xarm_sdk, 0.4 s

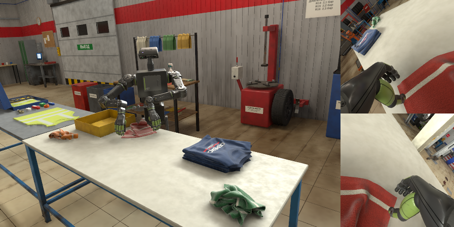R 556 -265 43, -6 1 -100, 98 -19 -6, 45, tips 15 16 124, 21 76 125, 4 77 125, -13 78 122, -27 80 109. L 523 -33 43, -7 -2 -100, -95 -30 7, 45, tips 14 -16 124, 21 -76 125, 4 -77 125, -13 -77 122, -28 -79 109. Base. Camera 2427 -48 729, -95 8 -29, 10 99 -6
right.set_servo_cartesian([555.8, -265.3, 42.9, -176.3, 0.0, 78.8])
right.set_gripper_position(402)
right.move_thumb(15.4, 16.4, 124.4)
right.move_index(21.0, 76.4, 125.0)
right.move_middle(3.8, 77.2, 125.4)
right.move_ring(-12.7, 77.5, 121.8)
right.move_little(-27.4, 79.5, 109.2)
left.set_servo_cartesian([523.2, -33.1, 42.8, 176.0, 0.2, -72.4])
left.set_gripper_position(400)
left.move_thumb(14.4, -16.4, 124.4)
left.move_index(21.1, -76.4, 125.4)
left.move_middle(4.0, -76.7, 125.4)
left.move_ring(-12.7, -77.3, 121.6)
left.move_little(-27.5, -79.5, 108.9)
base.move(0.0, 0.0, 0.0)

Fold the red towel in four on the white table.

right.set_servo_cartesian([556.4, -264.2, 28.9, -176.3, 0.5, 78.8])
right.set_gripper_position(401)
right.move_thumb(15.5, 15.9, 124.4)
right.move_middle(3.8, 77.7, 125.8)
right.move_ring(-12.9, 77.8, 121.2)
right.move_little(-27.1, 79.2, 109.4)
left.set_servo_cartesian([521.9, -32.5, 27.5, 176.0, 0.2, -72.4])
left.set_gripper_position(398)
left.move_thumb(14.4, -16.5, 124.4)
left.move_index(21.4, -76.2, 125.2)
left.move_middle(3.6, -76.3, 125.9)
left.move_ring(-12.7, -77.4, 121.6)
left.move_little(-27.3, -78.7, 109.3)
base.move(0.1, -0.1, 0.0)
